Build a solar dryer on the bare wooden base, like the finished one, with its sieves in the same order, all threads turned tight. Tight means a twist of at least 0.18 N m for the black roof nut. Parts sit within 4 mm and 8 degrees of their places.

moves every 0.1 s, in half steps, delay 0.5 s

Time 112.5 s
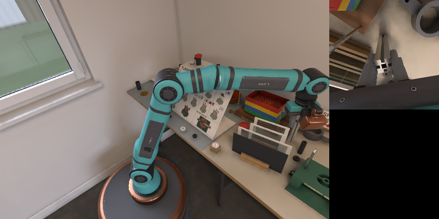C537 R630663403500600500600500492024

R491390509500458500500
R483388517500438500500
R475388527500424500500
R466400542500424500500
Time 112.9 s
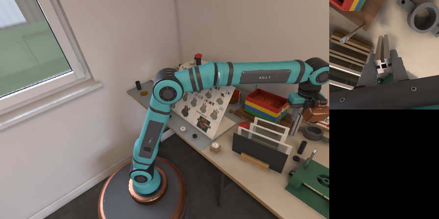C537 R630649403500600500600500492024

R460418550500432500500
R459444550500450500500
R463468542501468498500
R472492530501484498500
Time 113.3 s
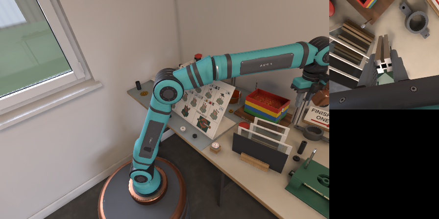C537 R628630405500600500598500519024

R483508518
R491508509
R495504504
R497498500500500500500
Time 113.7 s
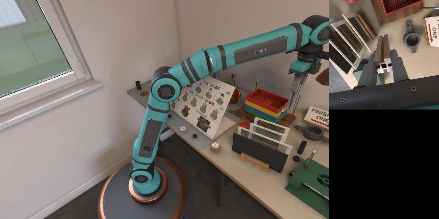C537 R622617413500600500584500555024

hold
hold
R497506500
R496514502
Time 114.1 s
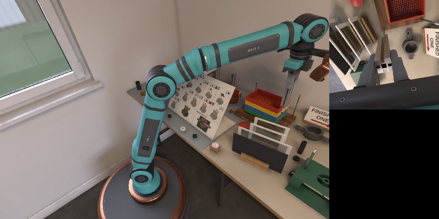C537 R619618416500600500581500559024

R496520502
R497518500
R497514500
R497510500
R497506500
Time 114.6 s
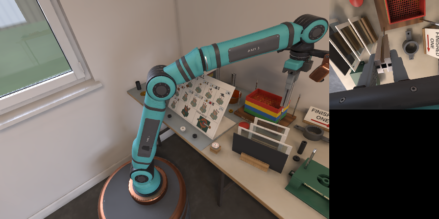C537 R619619416500600500581500559024

hold
R497498500
hold
hold
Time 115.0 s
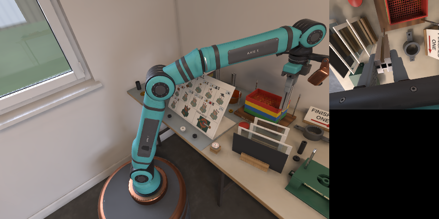C537 R619622416500600500581500559024

R497510500
R497524500
R497548500
R497560500
R497572500
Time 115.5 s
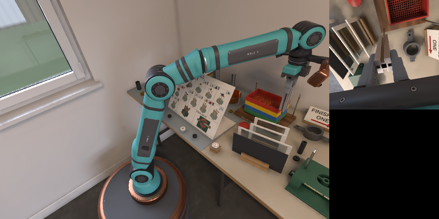C537 R619623416500600500581500559024

R497572500
R497574500
R497572500
R497574500
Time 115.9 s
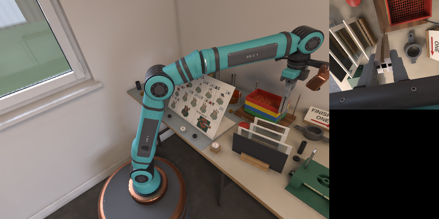C537 R619631416500600500581500559024

R497570500
R497562500
R497548500
R497532500
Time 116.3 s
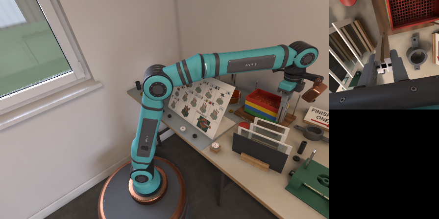C537 R620645416500600500581500559024

R499518502
R497506500
hold
R497498500
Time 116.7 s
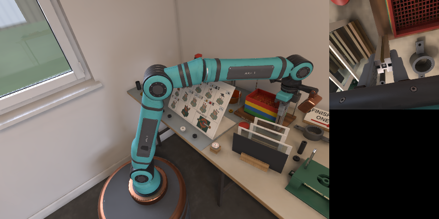C537 R620657416500600500581500559024

hold
hold
R497498500500500500514
hold
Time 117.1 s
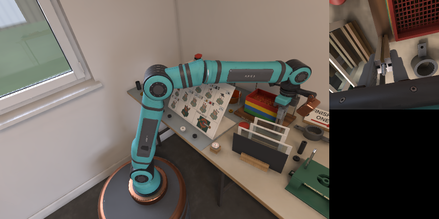C537 R620659416500600500581500559024

hold
hold
hold
hold
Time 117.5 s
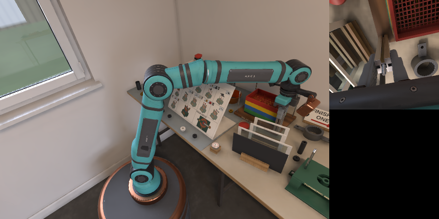C537 R620659416500600500581500559025

R497484500
R497468500
R496442502
R496422502
R491414506
R483416510500500500503
R459418527500498500500
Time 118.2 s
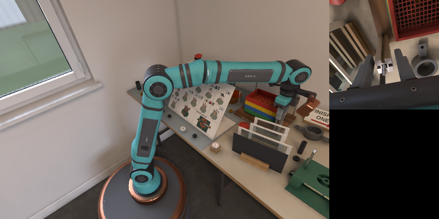C537 R620658416500600500581500559038

R431414544500496500500
R405412560500494500500
R391414567500494500500
R384420571500492500500
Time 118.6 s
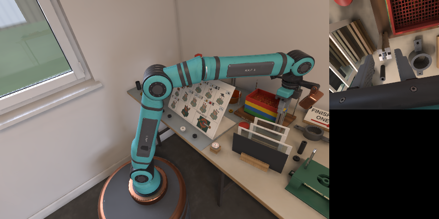C537 R619646417500600500581500559039

R383424574500492500500
R378424578500490500500
R376428577502490501500
R374434577502490501500
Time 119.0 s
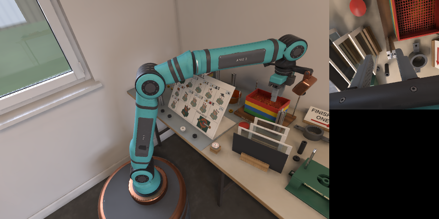C537 R607631424500600500580500560041

R371440579502490501500
R370450583500488500500
R368458583500488500500
R367468583501488501500
